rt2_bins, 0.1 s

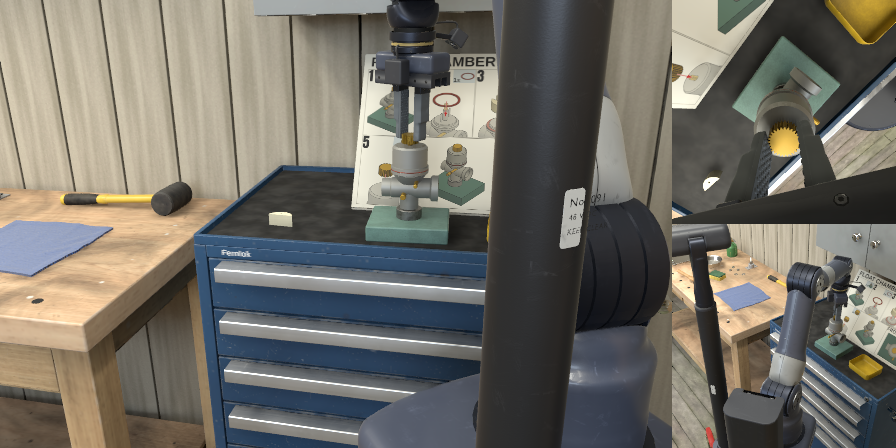R 535 -94 168, 1 -1 -100, -93 -37 0, 25. Base. Camera -320 378 366, 87 -35 -34, -38 -93 -2

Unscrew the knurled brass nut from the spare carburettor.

0 128 128 128 128 128 169 255 128 128 128
